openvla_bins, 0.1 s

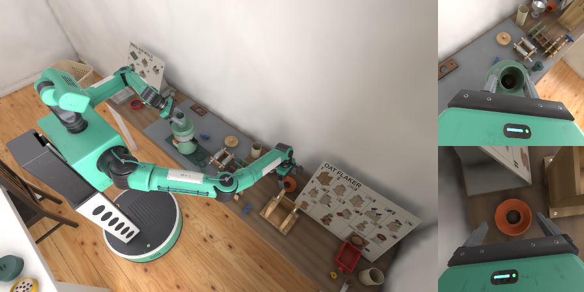R 376 181 1204, 29 75 60, -66 61 -44, 110. L -203 -148 1206, 65 48 59, -7 81 -58, 50. Base. Camera 1158, -1 -58 -81

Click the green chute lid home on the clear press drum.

128 128 128 128 128 128 254 128 129 129 128 128 128 92 128 128 128
